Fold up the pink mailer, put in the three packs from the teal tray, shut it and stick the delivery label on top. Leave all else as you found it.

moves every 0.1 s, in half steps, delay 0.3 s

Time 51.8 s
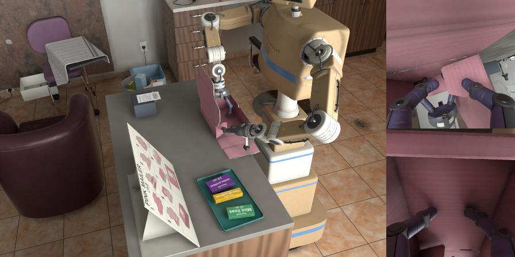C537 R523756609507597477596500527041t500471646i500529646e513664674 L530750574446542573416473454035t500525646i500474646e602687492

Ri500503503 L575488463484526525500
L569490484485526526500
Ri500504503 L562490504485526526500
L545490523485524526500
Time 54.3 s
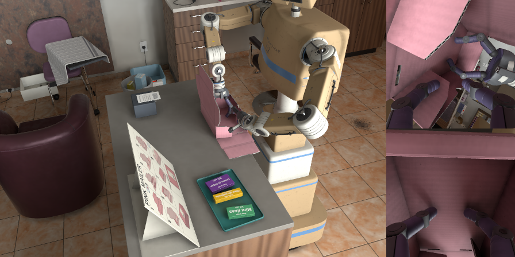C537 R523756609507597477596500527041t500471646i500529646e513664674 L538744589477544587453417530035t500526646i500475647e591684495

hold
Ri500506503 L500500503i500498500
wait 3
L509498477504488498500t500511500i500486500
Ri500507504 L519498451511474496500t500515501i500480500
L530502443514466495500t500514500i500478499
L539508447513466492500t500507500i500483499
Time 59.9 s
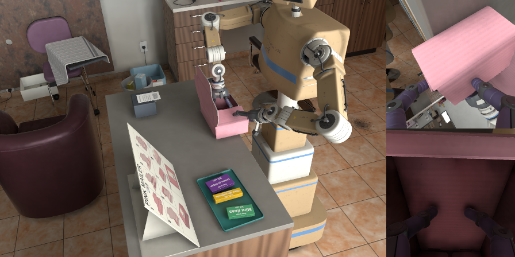C537 R522756609507597477596500527041t500472646i500529647e513664674 L545741584453555569416449483066t500541646i500459647e609687491

L494512505476504465500
Rt500494501 L495514504475504464500
L497514500473506465500
L500512497474508468500
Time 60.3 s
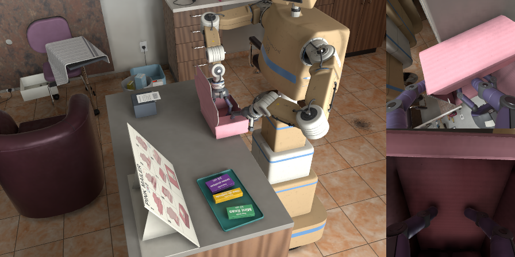C537 R522756609507597477596500527041t500471646i500529647e513664674 L543744585470574561406468492066t500542647i500459647e592683494

L502510497473510473500
L507508498474514478500t500499500
L510506497477522488500e447470545
L514506495480528493500t500499499e457468538
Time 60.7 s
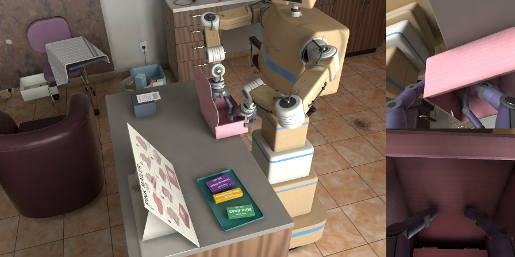C537 R522756609507597477596499527041t500471646i500529647e513664674 L543747584490588547401488501066t500542646i500459647e574678502

L512504494481534496500t500498499
L509502492481534499500
L497500490478532499500t500496500e460460547
L489500492474526501500t500495500e456446559
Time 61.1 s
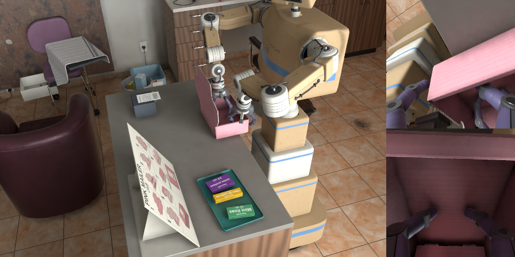C537 R523756609507597477596499527042t500471646i500529647e513664674 L544748582503594533402496519068t500544646i500459647e563671511

L477502491471510499500t500495500e456444569
L470502490472490497500t500497500e463454567
L474504491478476496500e475466554
L480504493484468495500e483478540
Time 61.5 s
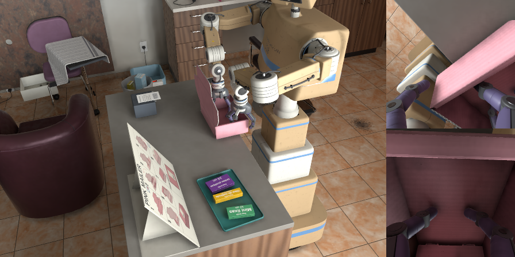C537 R523756609507597477596499527042t500471646i500529647e513664674 L543748580508598515408501540066t500541646i500459647e555663521

L489504494490464497500
L493500492492462501500t500500501
L499502492494464505500t500501501
L498502489495464506500t500502501
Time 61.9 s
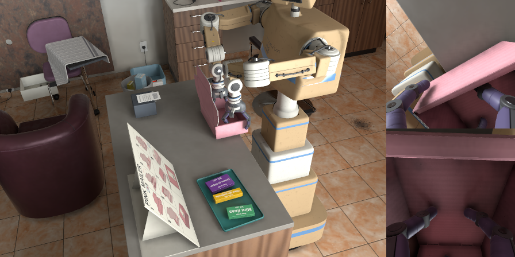C537 R523756609507597477596499527042t500471646i500529647e513664674 L538749579510599503403509522064t500539646i500459647e550656532

L500504490496466505500t500503500
L499504494498470503500t500505500i500503500
Ri500511503 L500504500500478503500t500505500i500504500
Lt500504500
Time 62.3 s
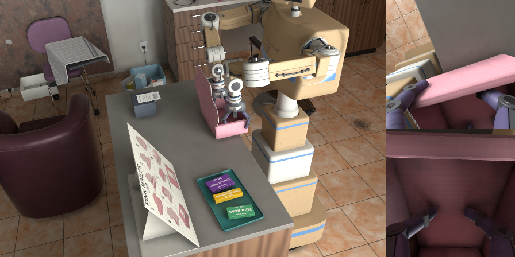C537 R523756609507597477596499527042t500471646i500529646e514664674 L537749578506600502400506502064t500537646i500457647e550656533

Lt500504500i500505500
Ri500512503 Lt500504500i500506500
L499502502499490502500t500508500i500503500
L497502500499504502500
Rt500496502 L497502500500518503500t500509500i500502501
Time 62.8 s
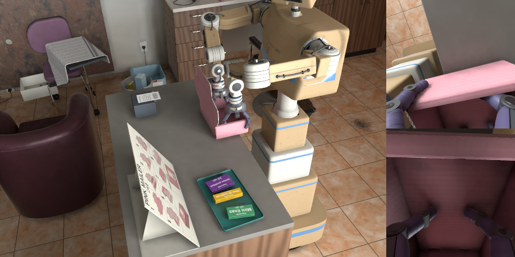C537 R523756609507597477596500527042t500470646i500529646e514664674 L537750578506600501400506496067t500540646i500457646e550657532

L499494502502526501500
L503480502502526501500t500499500i500499500
Rt500495501 L503460502500516500500t500496500i500498500e503460500
L500444500500506500500e506442505
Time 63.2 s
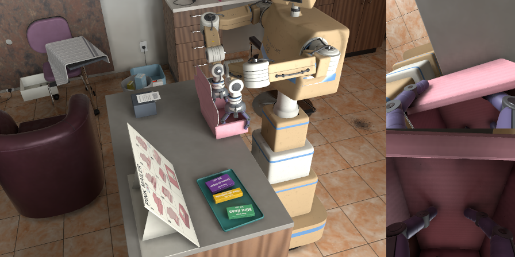C537 R522756609507597477596499527042t500471646i500529646e513664674 L537750577505600500400505504073t500547646i500458646e549657533

L499440502i500498500e509444502
Rt500495501 L497448500500498500500e509460494
L497466500504484501500e510482487
L497486500508470503500
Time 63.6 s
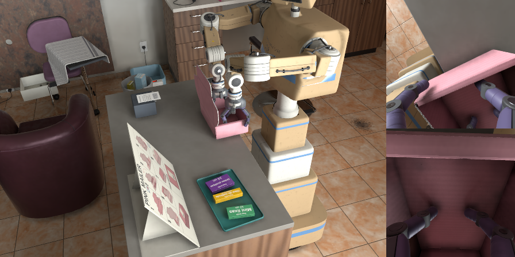C537 R522756609507597477596500527042t500471646i500529646e513664674 L537743577505600500402505517072t500546646i500457647e550649533

Rt500495501 L496498499512464504500
L494500501512462504500
L496500502511462506500
L496502502511464506500
